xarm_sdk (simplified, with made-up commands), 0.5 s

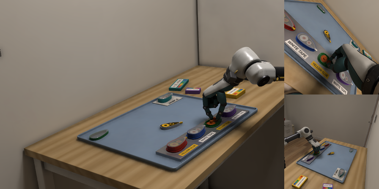R 364 -355 40, -1 0 -100, 54 -84 -1, 2, tips 15 35 124, 16 59 125, 7 44 67, -10 41 60, -22 41 53. Base. Camera 1170 617 546, -45 -84 -31, -86 50 -8
arm.set_servo_cartesian([364.4, -355.4, 40.4, -179.6, 0.2, 32.4])
arm.set_gripper_position(14)
arm.move_thumb(15.3, 34.9, 123.9)
arm.move_index(16.2, 58.8, 124.8)
arm.move_middle(6.6, 44.1, 66.8)
arm.move_ring(-9.6, 41.3, 59.8)
arm.move_little(-21.5, 40.9, 53.3)
base.move(0.0, 0.0, 0.0)

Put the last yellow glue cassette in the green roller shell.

arm.set_servo_cartesian([364.4, -355.3, 40.3, -179.6, 0.2, 32.3])
arm.set_gripper_position(89)
arm.move_thumb(15.2, 28.7, 123.9)
arm.move_index(15.2, 64.1, 124.9)
arm.move_middle(6.6, 43.5, 72.8)
arm.move_ring(-9.6, 39.7, 63.0)
arm.move_little(-21.5, 39.8, 57.4)
base.move(-0.2, 0.0, 0.0)
